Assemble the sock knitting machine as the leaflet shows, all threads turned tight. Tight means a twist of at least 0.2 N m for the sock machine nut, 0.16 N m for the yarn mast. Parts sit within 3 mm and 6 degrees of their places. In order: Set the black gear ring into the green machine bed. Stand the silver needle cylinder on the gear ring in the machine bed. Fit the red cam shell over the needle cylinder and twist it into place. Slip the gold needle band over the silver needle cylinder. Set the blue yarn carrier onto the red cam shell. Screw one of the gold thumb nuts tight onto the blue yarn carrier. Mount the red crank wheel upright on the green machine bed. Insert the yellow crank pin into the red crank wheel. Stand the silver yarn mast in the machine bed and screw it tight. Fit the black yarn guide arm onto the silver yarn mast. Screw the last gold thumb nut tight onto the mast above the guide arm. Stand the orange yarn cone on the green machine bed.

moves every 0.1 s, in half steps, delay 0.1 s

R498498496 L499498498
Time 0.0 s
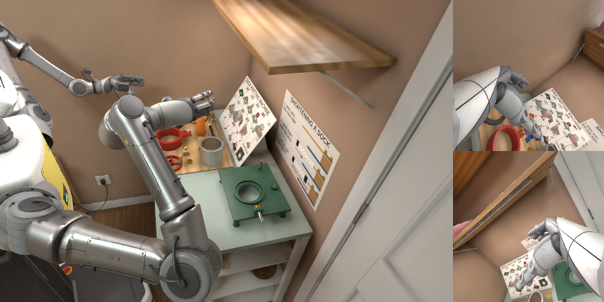C541 R477597416512526596599488491104t509490633i525612635m507613635r489613631e488631309 L404648525598517487488495401104t509510633i525388635m507387635r489387631e286589501

R497500499501500502500
R493508504504496507500
R487522509507490517500e499516494
R476536515510482531500e499528489
R467548518514478547500e499534489
R454556520518472563500e496546488
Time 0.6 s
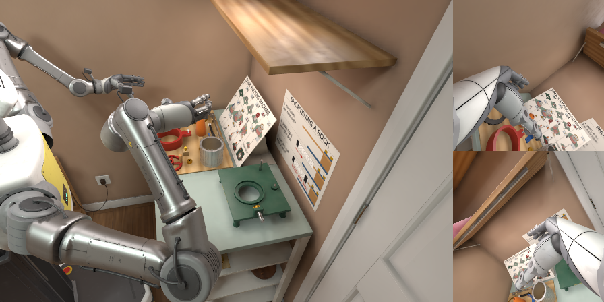C541 R474601418503522597600500497104t509490633i525612635m507613635r489613631e488633309 L404648525598517487488495401104t509510633i525388635m507387635r489387631e286589501

R446562518522470579500e491556484
R440562514525470598500e490570478
R434554508527470617500e485574476 L498496496
R436544498526472633500e479582473
R445532491524476650500e473586467
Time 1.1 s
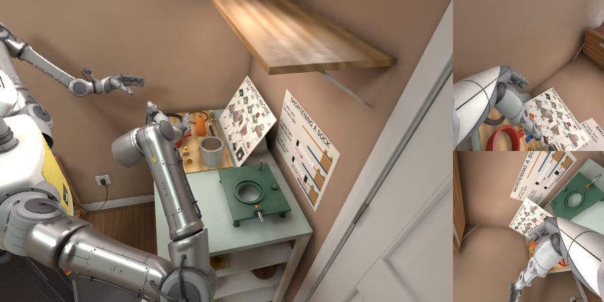C541 R459615423473490596570566527104t509490633i525612635m507613635r489613631e486648305 L404648525598517487488495401104t509510633i525388635m507387635r489387631e285589501

R462518484521482666500e468588465
R486506478517484679500e460592465
R514502472515488687500e452592458
R545506469514490695500e444590455
R573516467515492696500e438590456
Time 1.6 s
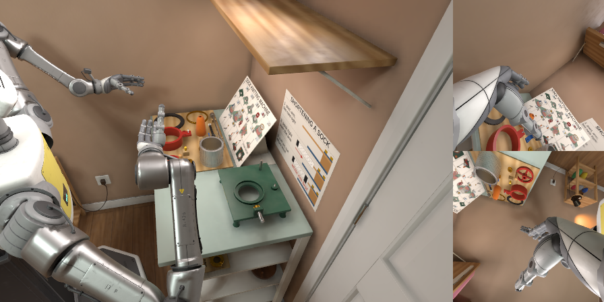C541 R453618419511452587441568544104t509490633i525612635m506613635r489613631e478669295 L404648525598517487488495401104t509510633i525388635m507387635r489387631e285589501

R597534466516496698500e432588457
R616556463518500695500
R622580457524504687500
R624604452525510677500
R617624448527516665500e426552460
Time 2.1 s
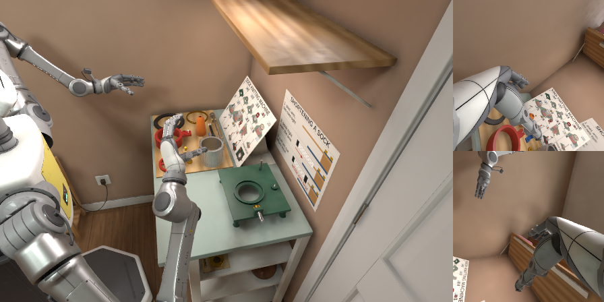C541 R480631410552508585445427540104t509490633i525612635m506613635r489613631e461687283 L404648525598517487488495401104t509510633i525388635m507387635r489387631e286589501

R602638445528522649500e430542463
R585642443526526633500e435536467
R564638443524528616500e442526472
R547626448520528596500e451518476
R530608454514526577500e462512480
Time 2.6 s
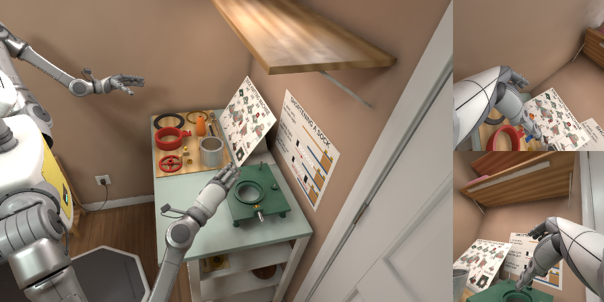C541 R503666397529543586562423518104t509490633i525612635m506613635r489613631e444697274 L404648525598517487488495401104t509510633i525388635m507387635r489387631e286589501

R519584463510522556500e472508486
R509556475506516536500
R502526487502508517500
R500508496
R499500498
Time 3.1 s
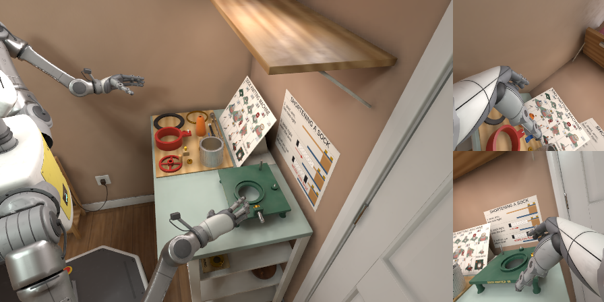C541 R508685389522546586591458500104t509490633i525612635m506613635r489613631e436700271 L404648525598517487488495401104t509510633i525388635m507387635r489387631e286589502

hold
hold
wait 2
R498496496
hold
hold
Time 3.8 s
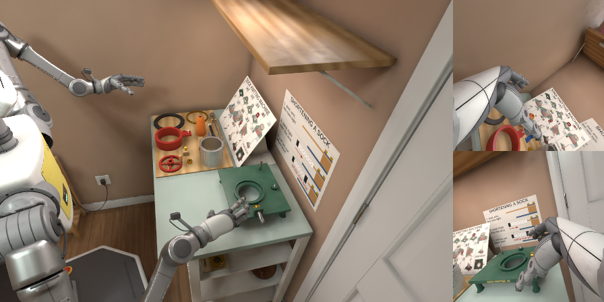C541 R508685388522547586591458500104t509490633i525612635m506613635r489613631e436699270 L404648525598517487488495401104t509510633i525388635m507387635r489387631e286589502

hold
R497496499 L499494498
R497484499e502484499 L499484498e501488502
R499468498e502468499 L499468498e501472502
R499454498e503454501 L497454499e500458500
R499444498e506450499 L497444499e499450494
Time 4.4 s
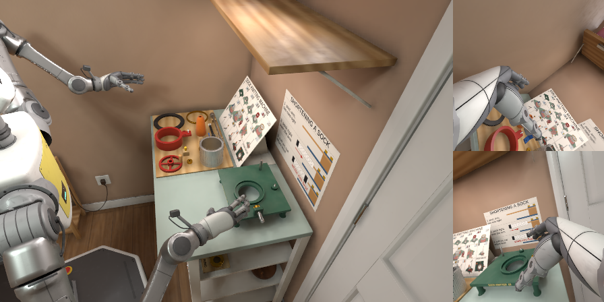C541 R508682389522547586591458500104t509490633i525612635m506613635r489613631e437696270 L404645525598517487488495401104t509510633i525388635m507387635r489387631e286586501

R497444499e506450499 L497444499e499450494
R499452498e503454501 L498452496e500456500
R499456498e500456500 L499456498e501458502
R499456498e500458500 L499458498e502460504
R499456498e501458502 L497456499e501460502
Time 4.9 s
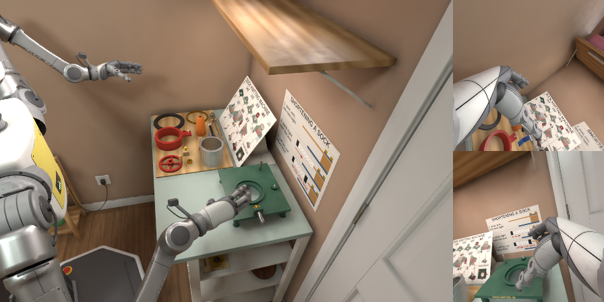C541 R508668388522547586591458500104t509490633i525612635m506613635r489613631e438684270 L404631525598517487488495401104t509510633i525388635m507387635r489387631e285573500

R499458498e501458502 L496456497e499460503
R497456499e501458502 L497456499e502458504
R497462499e496462502 L499464498e505464509
R499476498e493474504 L499476498e504476512
hold
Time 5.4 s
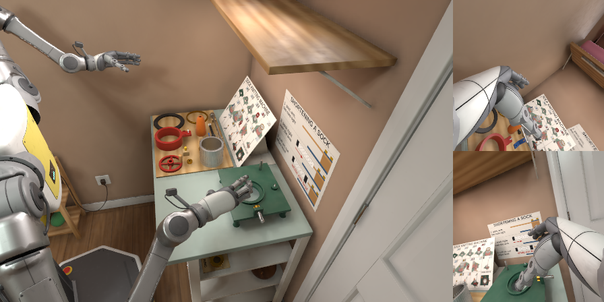C541 R508659389522547586591458500104t509490633i525612635m506613635r489613631e437673270 L404622525598517487488495401104t509510633i525388635m507387635r489387631e285563501

hold
hold
hold
hold
B502497496
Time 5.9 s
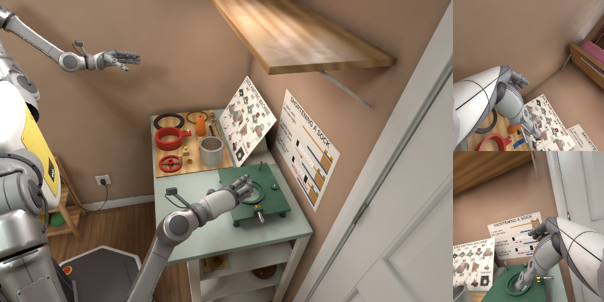C541 R508658388522547586591458500104t509490633i525612635m506613635r489613631e437672270 L404621525598517487488495401104t509510633i525388635m507387635r489387631e286561501

B507489482
B514478465
B518470454
B518471456
B513480468
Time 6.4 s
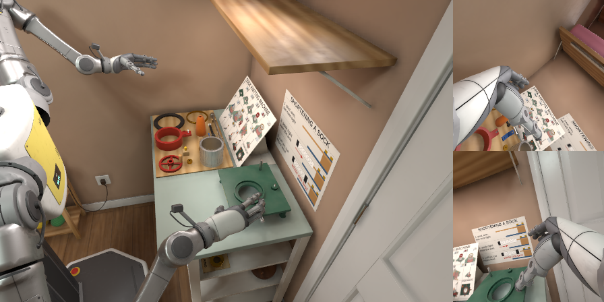C541 R518658367531547583590458491104t509490633i525612635m506613635r489613631e435672259 L428621513596517477478495403104t509510633i525388635m507387635r489387631e304562502

hold
hold
hold
hold
hold
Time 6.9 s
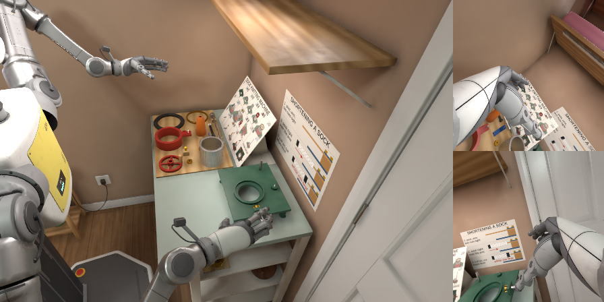C541 R519657359534547582589457487104t509490633i525612635m506613635r489613631e434672251 L435620509595516474474495403104t509510633i525388635m507387635r489387631e316561501

hold
hold
hold
hold
hold
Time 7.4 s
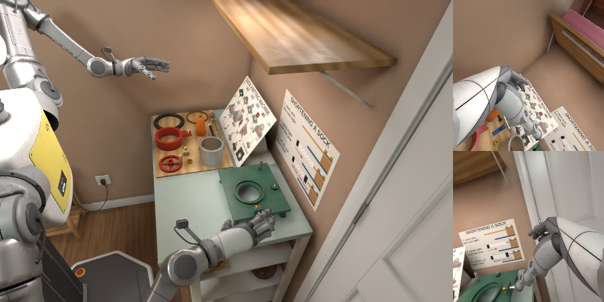C541 R521658359534547582590458487104t509490633i525612635m506613635r489613631e434672251 L437620508595517474474495403104t509510633i525388635m507387635r489387631e316561501

L512494493482500492500
L526488488462502484500
L534486486451502481500
L535484488447502478500
L534486484446502479500
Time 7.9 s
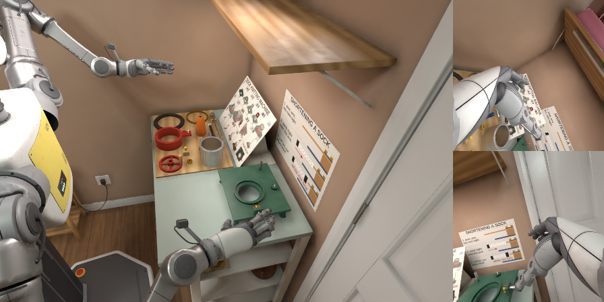C541 R521658359534547582590458487104t509490633i525612635m506613635r489613631e434672251 L442618506596500471472473408104t509510633i525388635m507387635r489387631e317566505

L534484484445502478500
L536484483447502478500
L536484483447502478500
L536484483447502478500
L535484481447502477500
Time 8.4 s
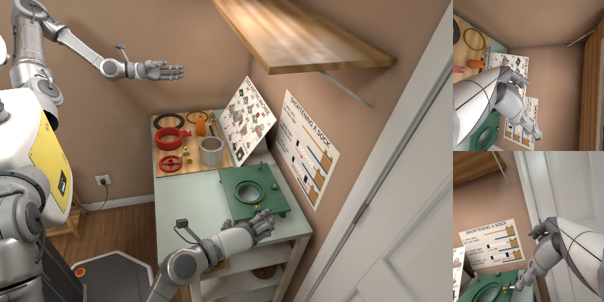C541 R521658359534547582590458487104t509490633i525612635m506613635r489613631e434672251 L451613503593471475463442428104t509510633i525388635m507387635r489387631e323576513

L535484481447502477500
L535484481446502479500
L533484485446502479500
L527486488447502481500
L521490493445502482500
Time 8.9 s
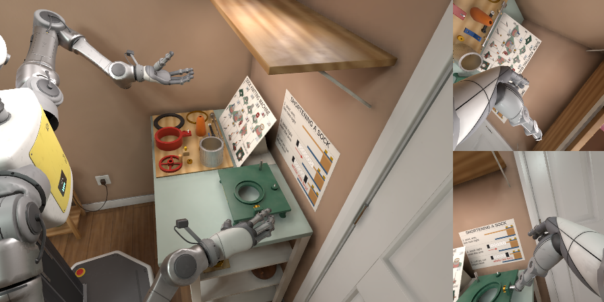C541 R521658359534547582590458487104t509490633i525612635m506613635r489613631e434671251 L461608499583445497447422466104t509510633i525388635m507387635r489387631e332588521

L518492495446504484500
L515492499446504484500
L513492500449504485500
L512494501449504485500e518514508
L512494501449504486500
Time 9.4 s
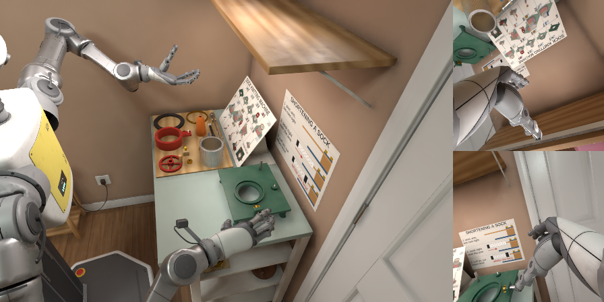C541 R521658359534547582590458487104t509490633i525612635m506613635r489613631e434671251 L465606500576438521436423502104t509510633i525388635m507387635r489387631e338595524

L512492501449504486500
L512492501449504485500
L512490501449504485500
L512490501449504485500
L510490501449504485500
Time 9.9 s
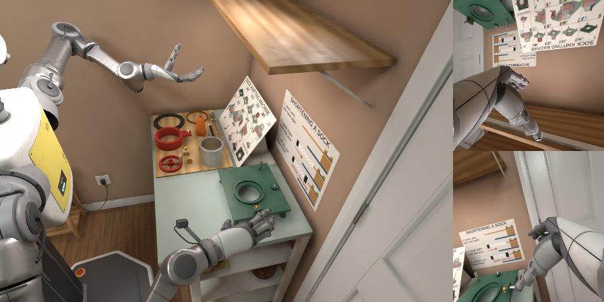C541 R521658359534547582590458487104t509490633i525612635m506613635r489613631e434671251 L469605502569446548428443540104t509510633i525388635m507387635r489387631e342599525

L510490501449506485500
L510490501449506486500
L508492502449504486500
L506496506449504485500e510516501
L504498507450506484500e504516503
